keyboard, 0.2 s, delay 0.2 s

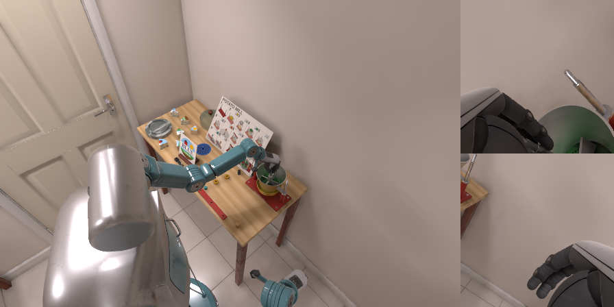R 196 921 228, -3 100 1, 84 2 55, 40, tips 16 20 124, 24 75 125, 7 75 125. L 209 1022 785, 8 100 5, -97 9 -21, 0, tips 15 -38 124, 23 -54 125, 6 -52 126. Base. Camera 1211, 0 75 66, 100 0 0

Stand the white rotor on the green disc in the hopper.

L> x1
